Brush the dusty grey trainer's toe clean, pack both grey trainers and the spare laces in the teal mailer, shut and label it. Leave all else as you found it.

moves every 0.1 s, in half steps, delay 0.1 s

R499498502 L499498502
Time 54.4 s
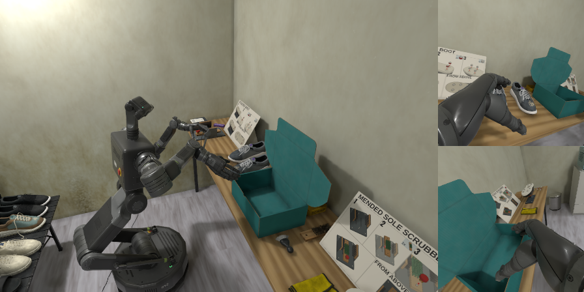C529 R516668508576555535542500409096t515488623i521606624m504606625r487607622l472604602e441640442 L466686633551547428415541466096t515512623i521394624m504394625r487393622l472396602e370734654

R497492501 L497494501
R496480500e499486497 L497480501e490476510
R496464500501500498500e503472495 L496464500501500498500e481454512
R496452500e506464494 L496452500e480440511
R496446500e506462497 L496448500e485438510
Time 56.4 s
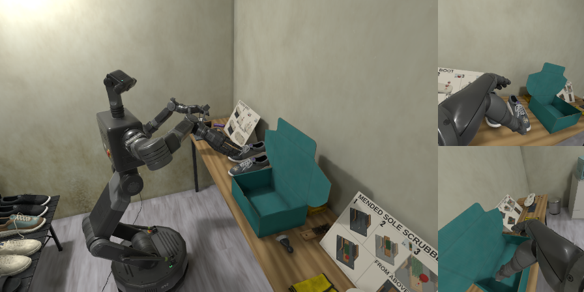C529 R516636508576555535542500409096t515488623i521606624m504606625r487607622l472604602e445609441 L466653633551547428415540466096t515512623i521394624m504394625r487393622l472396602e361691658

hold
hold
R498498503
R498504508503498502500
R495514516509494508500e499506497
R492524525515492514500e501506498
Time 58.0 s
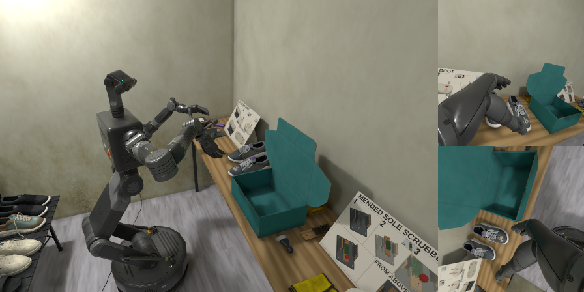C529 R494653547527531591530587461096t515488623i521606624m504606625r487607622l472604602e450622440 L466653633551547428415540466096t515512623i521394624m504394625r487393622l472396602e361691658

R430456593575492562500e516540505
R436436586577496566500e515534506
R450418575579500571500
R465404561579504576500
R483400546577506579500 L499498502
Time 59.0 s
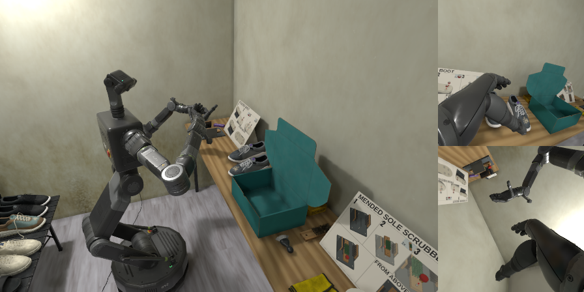C529 R487612570560459569433522571096t515488623i521606624m504606625r487607622l472604602e458640445 L466653633551547428415540466096t515512623i521394624m504394625r487393622l472396602e361691658

R570488495545518593500e523536525
R570514495536518593500
R566536499532516593500
R554556503525516589500
R538566506518516584500
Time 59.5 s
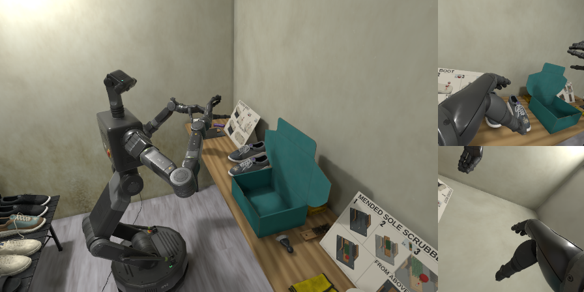C529 R506617568587505549462445574096t515488623i521606624m504606625r487607622l472604602e464649452 L466653633551547428415540466096t515512623i521394624m504394625r487393622l472396602e361691658

R524576510510514582500e520526530
R510580510504512576500
R496580511499510569500
R485576510496508562500
R476572509495506557500
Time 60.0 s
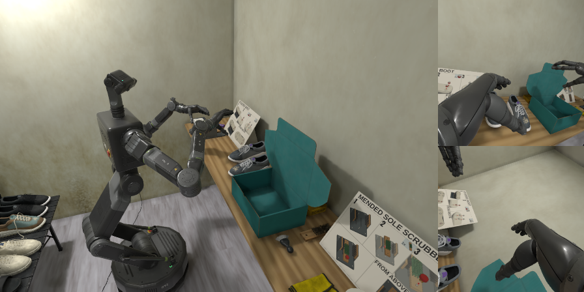C529 R510640570569560541517432572096t515488623i521606624m504606625r487607622l472604602e469655459 L466653633551547428415540466096t515512623i521394624m504394625r487393622l472396602e361691658

R473562507492506549500
R469554505491504543500
R469546505491502536500
R472536505492502530500
R476526502493500524500
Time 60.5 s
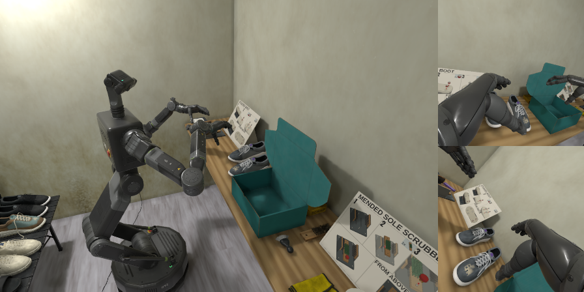C529 R501658572538587532546452575096t515488623i521606624m504606625r487607622l472604602e472657465 L466653633551547428415540466096t515512623i521394624m504394625r487393622l472396602e361691658

R481516501495500516500
R488508500497500510500
R494502499
hold
R497498501
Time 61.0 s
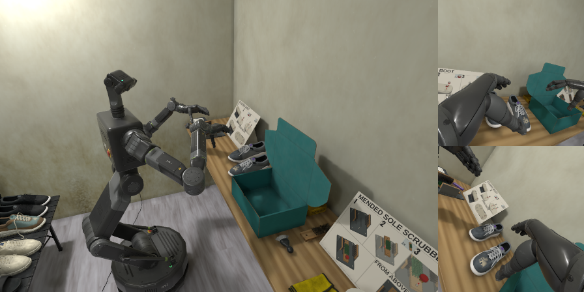C529 R498661572530590530550458576096t515488623i521606624m504606625r487607622l472604602e472658466 L466653633551547428415540466096t515512623i521394624m504394625r487393622l472396602e361691658

hold
R501500498t500502501i500498501m500498500r500498500l500499501 L496498502
R523520476498504503500t500507501i500493501m500492500r500492500l500495503 L483500513512496503500
R547542451496508507500t500511501i500489501m500488500r500488500l500492504 L470502524525492508500
R558556436494510510500t500512500i500487500m500488500r500488500l500492504 L462500529532490509500
R559556435494508510500t500512500i500489500m500488500r500488500l501492504 L462502529534490508500
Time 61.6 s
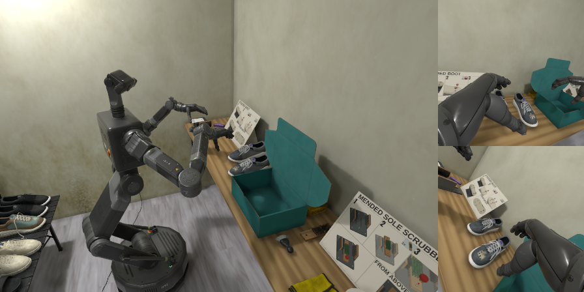C529 R505667565528592527554461575084t515497624i521596626m504596625r488596622l472598606e469656460 L462654637552557436415541468096t515512623i521394624m504394625r487393622l472396602e358689661

R561556436494508510500t500503500i500499500m500499500r500494500l501494503 L461504531534488508500
R562556437494510510500t500518500i500491500m500494500r500493500l500492502 L463506532532488509500
R561556438494510510500t500505500i500496500m500496500r500497500l500494501 L463504532532490509500
R560556437495510509500i500496500m500495500r500497500l500498500 L464504530533490510500
R560558437495510509500m500497500l500501499 L464506530533490510500
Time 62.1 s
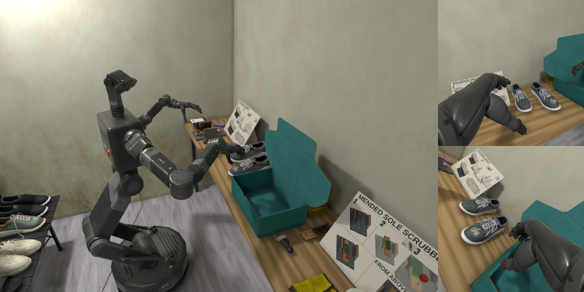C529 R523684546520596520564472572058t515511624i521584626m504586625r488585622l473583611e462649449 L452656647551579465414544473096t515512623i521394624m504394625r487393622l472396602e347680669

R559556439494508510500l499504499 L464506530533490510500
R539534460496506507500 L464506530532490509500
L464506530532490509500
Rl499503499 L464508530532490509500
R496496502 L463508532533488510500
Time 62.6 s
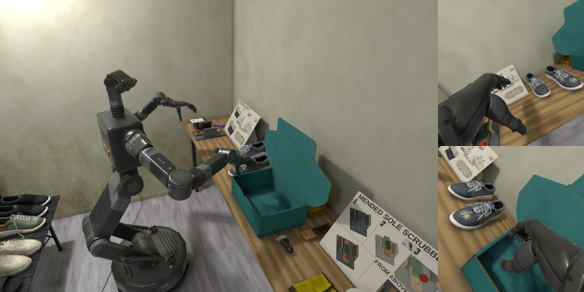C529 R531693537516597516568477569059t515510624i521584626m504584625r488585622l473585610e461649449 L442659656546589496413544478096t515512623i521394624m504394625r487393622l472396602e339674673

L463508532533488510500
L467506529532490509500
Rl500502499 L478504517519494507500
L492502507507498504500
Rl499503499
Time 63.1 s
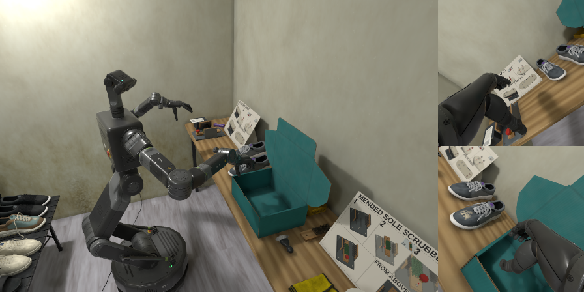C529 R531693537516597516568477569059t515510624i521584626m504584625r488585622l474583611e461649449 L435660662539590518412542480096t515512623i521394624m504394625r487393622l472396602e333670674

hold
hold
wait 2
R499496502
hold
hold
